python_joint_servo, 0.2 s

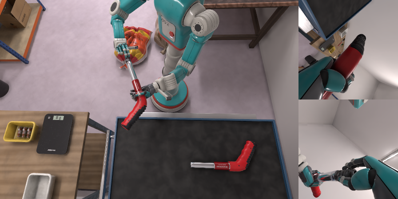R joints 44 42 -63 108 39 38 13, 338 12 1097, 43 90 0, -6 3 100, 12, tips 10 20 83, 16 41 82, 4 43 84, -7 28 37, -14 27 34. L joints 19 3 12 116 47 -38 148, 435 174 1124, 64 -14 76, -72 23 65, 0, tips 9 -28 78, 11 -36 79, 2 -35 79, -8 -38 80, -20 -39 71. Torso joints 404. Camera 516 388 1685, -18 -28 -94, -73 68 -6
right.servo_j([0.771, 0.733, -1.105, 1.878, 0.683, 0.655, 0.233])
right.gripper.move(0.012)
right.move_thumb(0.010, 0.020, 0.083)
right.move_index(0.016, 0.041, 0.082)
right.move_middle(0.004, 0.043, 0.084)
right.move_ring(-0.007, 0.028, 0.037)
right.move_little(-0.014, 0.027, 0.034)
left.servo_j([0.330, 0.047, 0.209, 2.024, 0.826, -0.659, 2.577])
left.gripper.move(0.000)
left.move_thumb(0.009, -0.028, 0.078)
left.move_index(0.011, -0.036, 0.079)
left.move_middle(0.002, -0.035, 0.079)
left.move_ring(-0.008, -0.038, 0.080)
left.move_little(-0.020, -0.039, 0.071)
torso.move(0.404)

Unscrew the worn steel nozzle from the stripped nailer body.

right.servo_j([0.965, 0.760, -1.215, 1.751, 0.350, 0.814, 0.211])
right.gripper.move(0.000)
right.move_thumb(0.009, 0.039, 0.076)
right.move_index(0.015, 0.035, 0.080)
right.move_middle(0.004, 0.033, 0.079)
left.servo_j([0.331, 0.045, 0.211, 2.027, 0.823, -0.664, 2.581])
left.move_thumb(0.011, -0.048, 0.066)
left.move_index(0.013, -0.025, 0.074)
left.move_middle(0.003, -0.035, 0.079)
left.move_little(-0.019, -0.037, 0.071)
